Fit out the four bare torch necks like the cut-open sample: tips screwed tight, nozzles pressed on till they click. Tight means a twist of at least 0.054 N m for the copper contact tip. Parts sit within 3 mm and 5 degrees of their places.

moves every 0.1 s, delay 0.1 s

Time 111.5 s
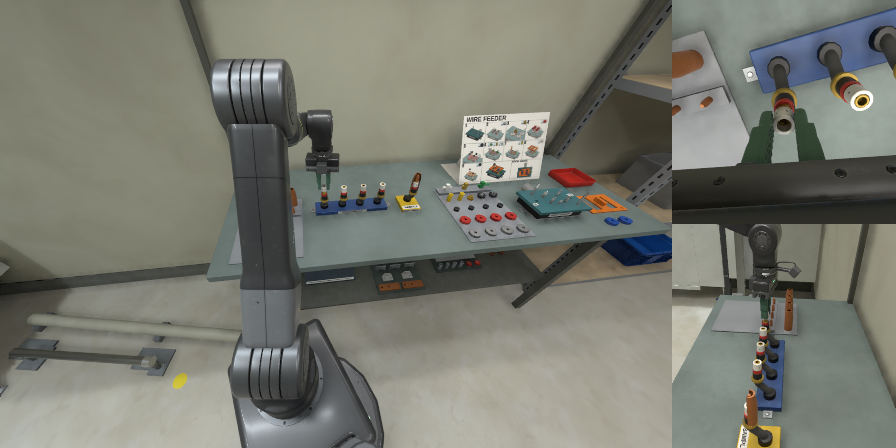C545 R491625423500600500600500495020e474527340

R500507499
hold
hold
R499500498500500500515
R499500498500500500511
hold
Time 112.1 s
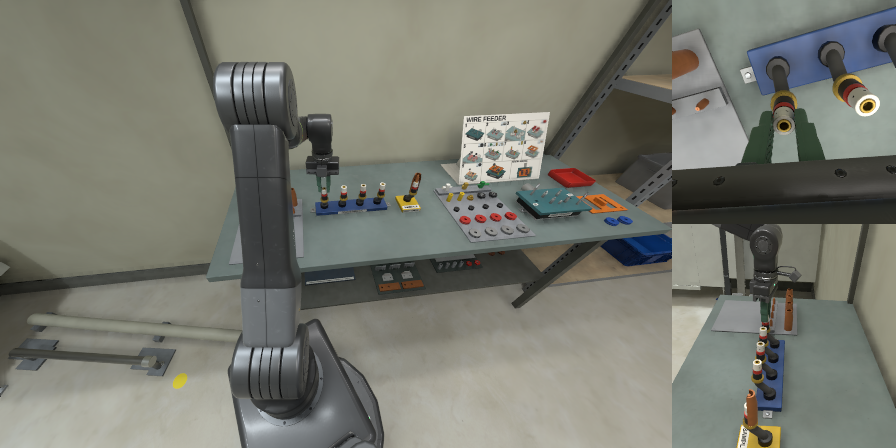C544 R491628423500600500600500495020e474528342

hold
R500497499
R499486499500497500500
R497475499501493500500
R487473498501488500500
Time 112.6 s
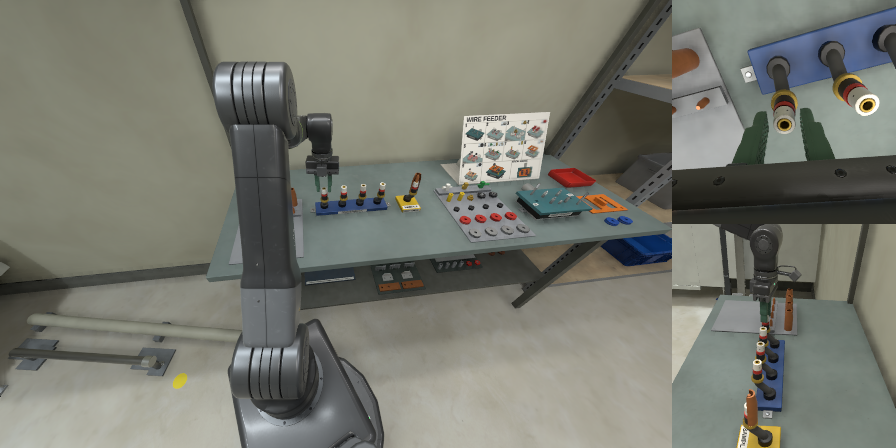C545 R491626423500600499600500497031e474528341

R477481497500483500500
R465499497500478500500
R458518497500475500500
R457532496500473500500
R460538496500473500500
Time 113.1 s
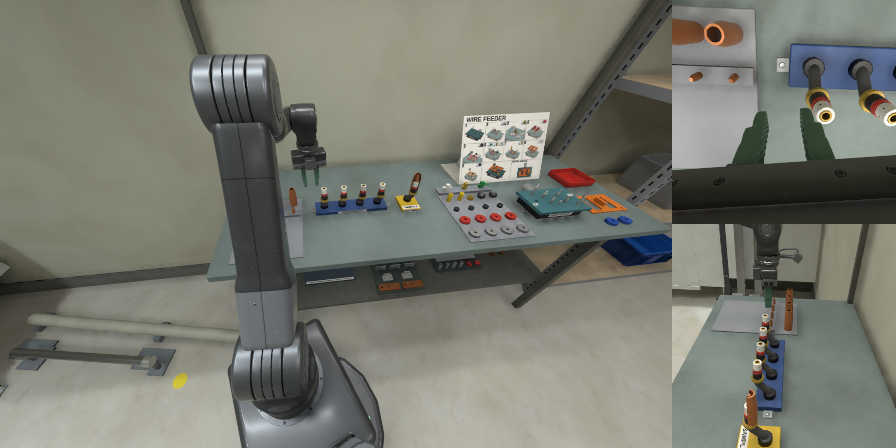C544 R477622422500600500595500530031e469526338

R465539497500474500500
R471537497500475501500
R481529498500479501500
R490520498500485500500
R496509499500492500500
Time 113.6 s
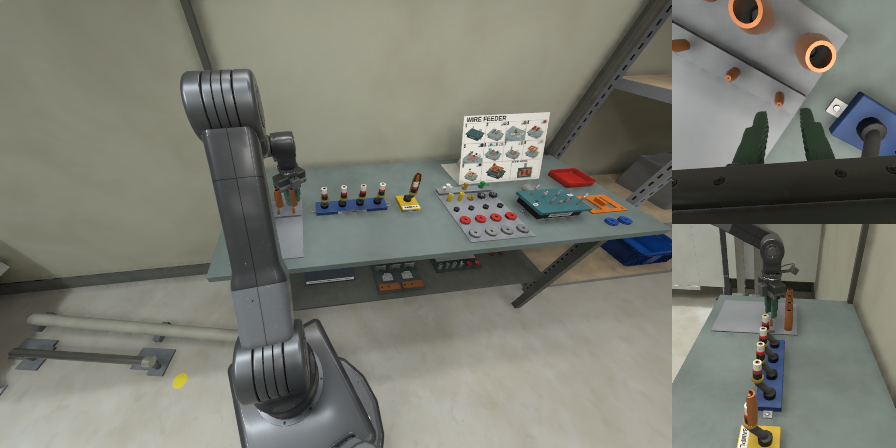C545 R461642421500600500572500570031e461531344

hold
R500499499
hold
R500501499
R499510499
R499519499
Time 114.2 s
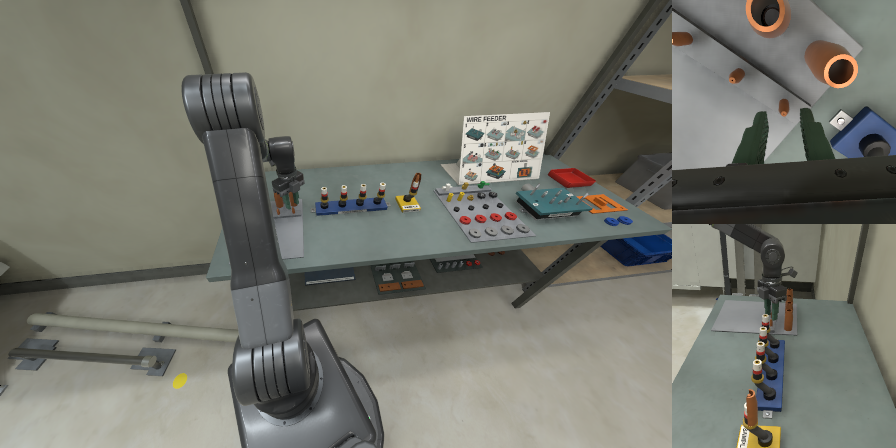C545 R459645421500600499567500575031e460532346

R499519499
R500514499
R500506498
hold
R500499499
